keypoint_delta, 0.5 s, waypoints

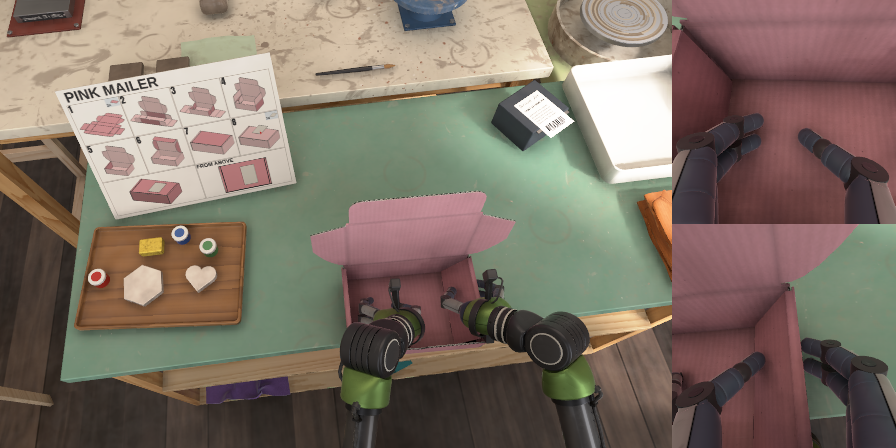R 234 922 297, -6 77 63, 100 1 9, 36, tips 0 -28 145, 12 25 146, -12 26 146. L 72 947 274, -14 84 53, 99 12 7, 35, tips 0 23 143, 12 -29 147, -12 -30 145. Base. Camera 1828, -3 90 44, 100 3 0

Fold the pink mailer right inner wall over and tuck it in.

R506517511511493508486492507t500508499i500494500m500495500 L499512500521503499484501496t500517504i500498500m500498503 B500500500
